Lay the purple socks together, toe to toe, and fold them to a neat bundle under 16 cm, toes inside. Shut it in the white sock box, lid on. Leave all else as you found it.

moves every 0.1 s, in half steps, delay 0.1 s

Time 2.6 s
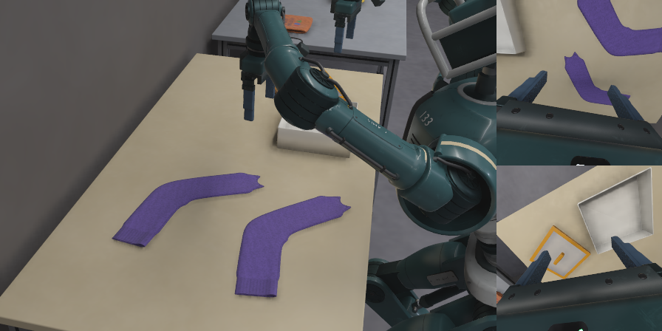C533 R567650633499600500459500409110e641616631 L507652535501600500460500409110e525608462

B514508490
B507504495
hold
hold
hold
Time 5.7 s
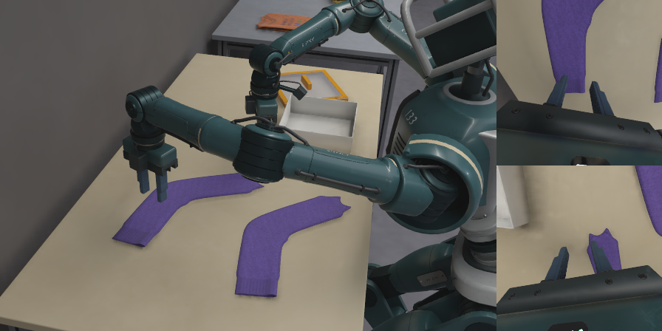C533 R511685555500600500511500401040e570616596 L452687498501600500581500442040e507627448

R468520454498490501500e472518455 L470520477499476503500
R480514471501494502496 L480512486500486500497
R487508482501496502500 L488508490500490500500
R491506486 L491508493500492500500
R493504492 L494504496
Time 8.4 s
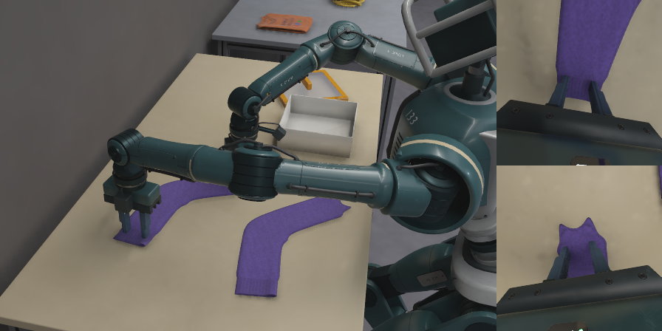C533 R499706541499600500521500402035e558631583 L442707491500600500593500464036e505639451

R500510500 L499506498
R502510499499500498490 L498508501500498500490
R502510499502500499490 L500508500499498498490
R502508499502498499490 L500508500499500498490
R501508502499498498491 L500508500500500500492
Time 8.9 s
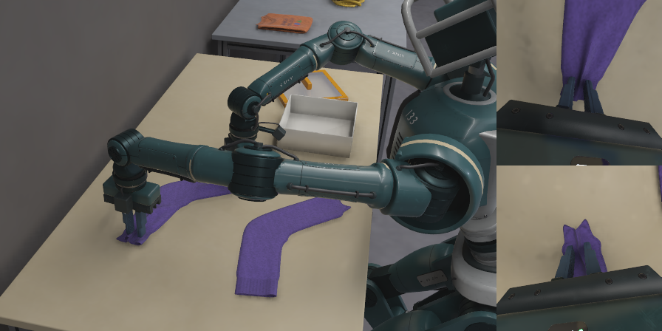C533 R499706541499600500521500402017e558631583 L442707491500600500594500465017e505639451

R501510502499500498494 L500508500500500500494
hold
hold
R502510499499498498500 L499508498499498498500
hold
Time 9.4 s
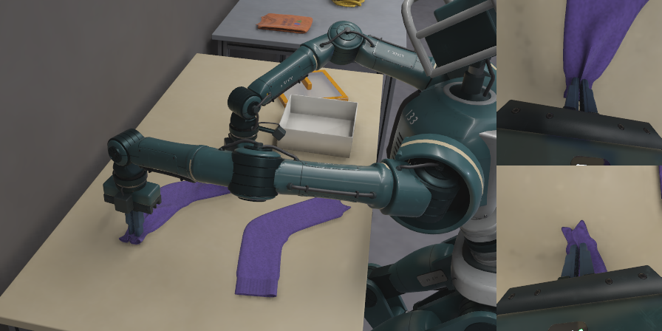C533 R499706541499600500522500402005e558631583 L442707491500600501594500465004e505639450

R500510500501498497495
R500510500502500499500
hold
hold
R510486498499498498500 L511486494
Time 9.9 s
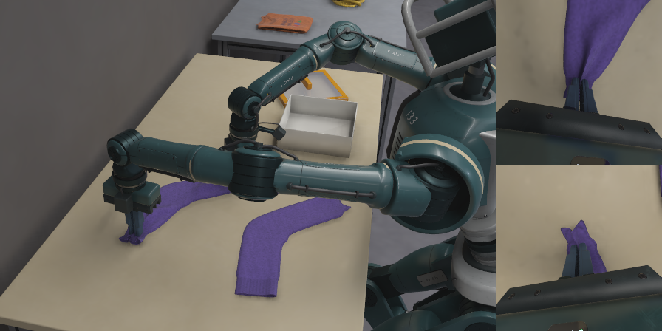C533 R499706541499600500522500402003e558631583 L442707491500600501594500465004e505639451

R518462496499496498500 L523462487498498501500
R522438492500494500500e517454506 L532438484500494500500
R526426490500494500500 L538426481500494500500e521448454
R531426491500494500500 L545428477500494500500
R536432488499494498500 L552432474500492500500
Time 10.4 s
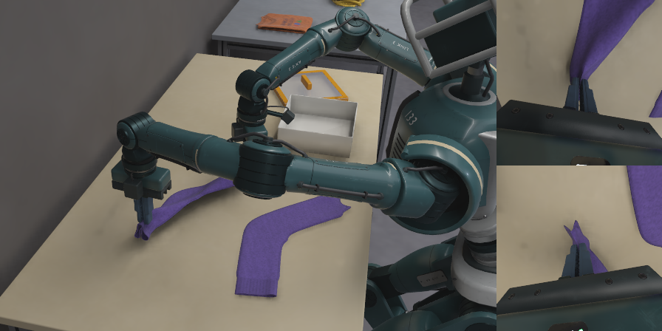C533 R504695540500600500526500403003e562622584 L448696488500600500595500468004e508630442

R543444484499492498500 L563446470499492498500
R551458481500488500500 L574460464499490498500e533492423
R557476481500488500500 L581478459500488500500
R558490478500488500500 L584490457500488500500
R560498477499488498500e516478509 L586498457499488498500
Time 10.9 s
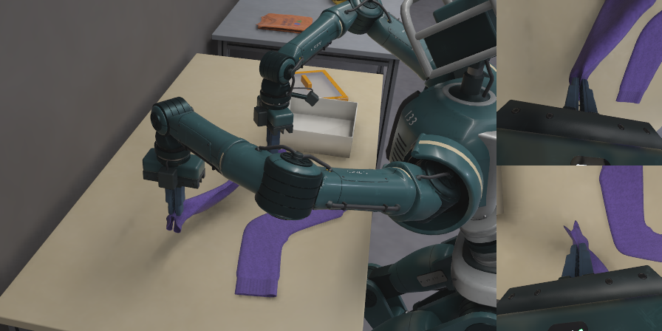C533 R518681535500600500534500406003e568613588 L468683478499600500597501477004e517625422

R561500479499488498500 L586502457499488498500
R561502479500488500500 L585504459501488497500
R554502479500488500500 L579504461501488497500
R543500484499490498500 L561502468499492498500
R528500489499494498500 L541502478499494498500
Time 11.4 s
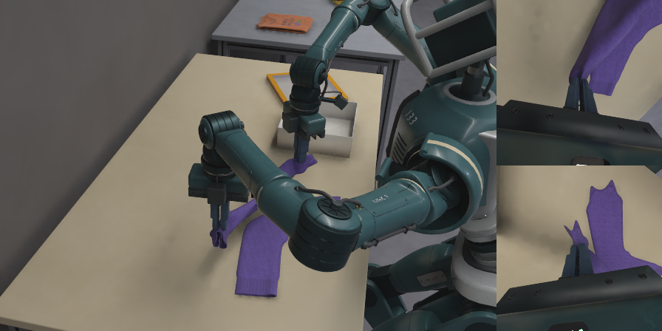C533 R533681529500600500545500410003e572608591 L490683467499600501599501488004e528631403

R513502495 L522502490
hold
R500500500
hold
L500500500
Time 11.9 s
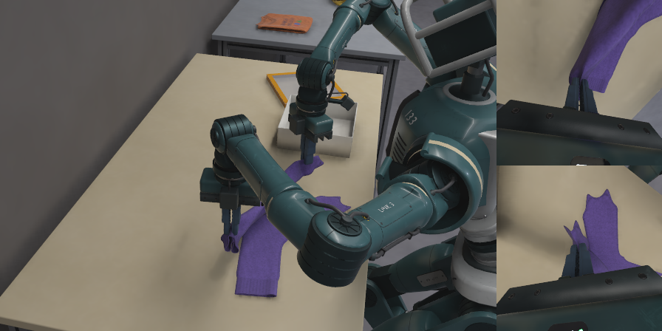C533 R536682528500600500546500411003e573608591 L494683465500600500599500490004e532634399

hold
hold
hold
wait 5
R512518493e499498492 L512520491
R524538484 L523538481
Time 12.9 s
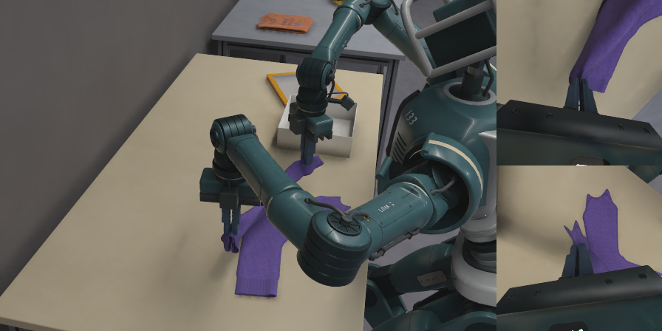C533 R536682528500600500546500411003e573608591 L494683464500600500599500490004e531634399

R528548479 L529548474
R529550480500498500500 L529548476
R529548480 L528548479
R527544481 L527544481
R524540484e488504481 L525540482
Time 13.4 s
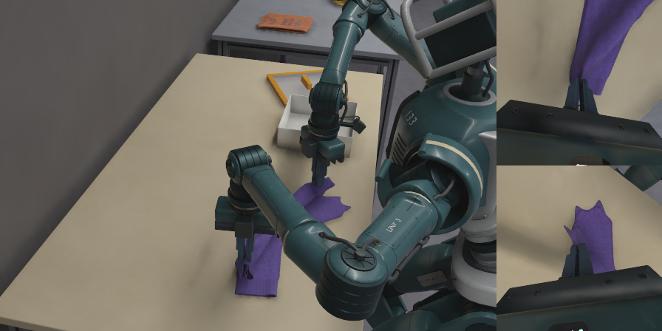C533 R543695522500600500547500411003e570610587 L502696458500600500599500490004e538643393

R522538485 L524538484
R520534486 L520534486
R519530488500500500540 L517530487500500500540
R512516493500500500540 L510518492500500500540
R505504496500500500538 L506504498500500500539
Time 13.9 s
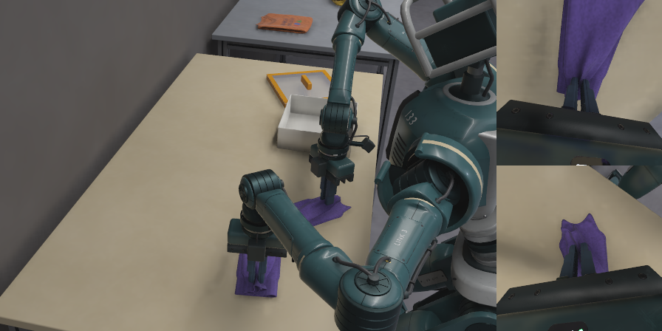C533 R548703519500600500546500411008e566611582 L507705454500600500599500490007e544650388

hold
hold
hold
hold
hold
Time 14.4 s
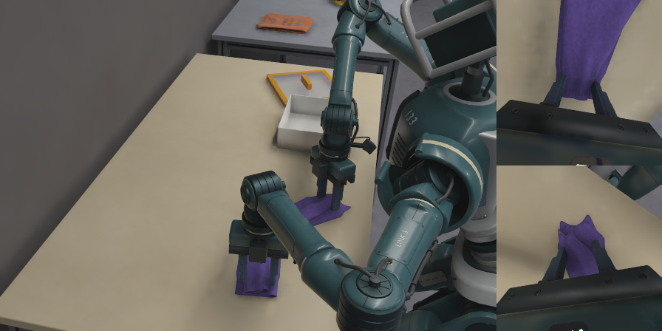C533 R549704519500600500546500411046e566612582 L508705454500600500599500490046e545651388

hold
R498472501 L500472500
R496446501500502500500 L499446498
R487440494500514500500 L495436491
R475452486500528500500e510478488 L490442485
R468470482502534499500e503484475 L488458481
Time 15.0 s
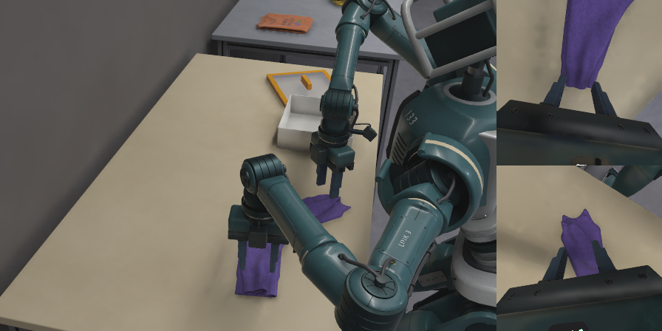C533 R547694518500600500540500408046e569608583 L507694453500600500599500490046e545650388

R465486481500536500500e496492472 L488474481
R465496481500536500500 L487484482
R462498480500538500500 L487486482
R464500479500538500500 L488486481
R465498481500536500500 L488484481
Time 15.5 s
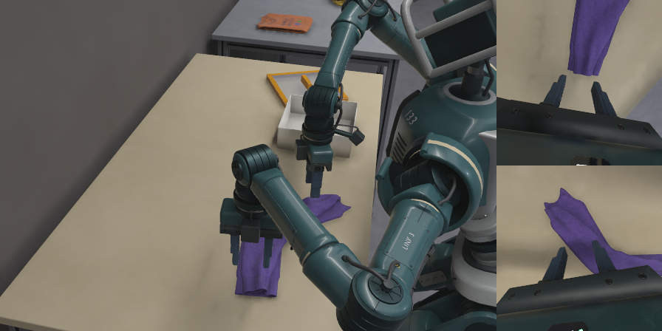C533 R537690513500600500506500400046e568607576 L504688448501600501599499490046e546650387

R465498481500536500500 L487484482
R463498482500538500500 L487484482
R465498481500538500500e495502465 L488484481
R465498481501536502500 L488484481
R464498479501536502500 L488486481498500501500
